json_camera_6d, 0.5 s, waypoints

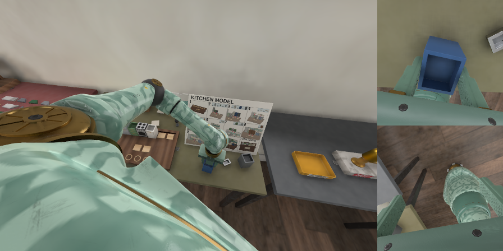R 507 332 200, 0 64 77, -31 73 -61, 110. L 103 188 634, 0 64 77, 94 26 -21, 50. Base. Head 39 50. Camera 669, 0 -64 -77
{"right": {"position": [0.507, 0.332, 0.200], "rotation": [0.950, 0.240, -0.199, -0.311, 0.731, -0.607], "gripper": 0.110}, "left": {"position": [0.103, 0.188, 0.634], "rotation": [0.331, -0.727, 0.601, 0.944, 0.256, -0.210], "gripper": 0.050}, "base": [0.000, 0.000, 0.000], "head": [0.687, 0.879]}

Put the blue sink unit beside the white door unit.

{"right": {"position": [0.507, 0.332, 0.199], "rotation": [0.950, 0.240, -0.199, -0.311, 0.732, -0.606], "gripper": 0.110}, "left": {"position": [0.043, 0.118, 0.619], "rotation": [0.601, -0.612, 0.514, 0.799, 0.462, -0.384], "gripper": 0.044}, "base": [0.000, 0.000, 0.000], "head": [0.687, 0.878]}
